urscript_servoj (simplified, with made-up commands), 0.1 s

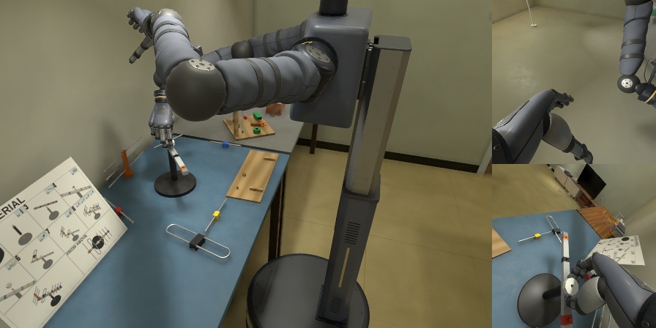R joints 71 7 -84 57 106 -65 -67, 545 75 186, 0 -1 -100, -31 95 -1, 24, tips 13 24 124, 24 63 125, 6 63 125, -10 40 64, -22 39 58. L joints 117 70 -102 127 56 -26 11, 548 164 546, 79 -11 -61, -26 84 -48, 96, tips 15 12 123, 21 -106 124, 4 -106 125, -13 -107 122, -28 -104 102. Torso joints 832. Camera -51 993 792, 27 -79 -55, -95 -32 0
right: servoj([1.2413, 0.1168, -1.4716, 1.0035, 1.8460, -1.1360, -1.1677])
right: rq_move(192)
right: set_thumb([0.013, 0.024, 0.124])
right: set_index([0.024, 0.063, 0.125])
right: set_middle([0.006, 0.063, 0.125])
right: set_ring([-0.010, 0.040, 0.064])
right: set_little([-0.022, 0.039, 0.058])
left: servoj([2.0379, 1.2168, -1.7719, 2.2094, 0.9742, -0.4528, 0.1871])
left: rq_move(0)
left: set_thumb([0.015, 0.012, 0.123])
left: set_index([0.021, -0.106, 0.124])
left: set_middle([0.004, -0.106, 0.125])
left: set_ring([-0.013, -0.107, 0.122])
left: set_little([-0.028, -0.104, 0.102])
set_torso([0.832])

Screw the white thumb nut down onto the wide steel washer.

right: servoj([1.2414, 0.2189, -1.5311, 1.2159, 1.6768, -0.9025, -0.7019])
right: rq_move(234)
right: set_thumb([0.020, 0.064, 0.107])
right: set_index([0.020, 0.040, 0.116])
right: set_middle([0.005, 0.044, 0.116])
right: set_ring([-0.010, 0.040, 0.061])
right: set_little([-0.020, 0.039, 0.056])
left: servoj([2.0377, 1.2163, -1.7730, 2.2071, 0.9759, -0.4517, 0.1849])
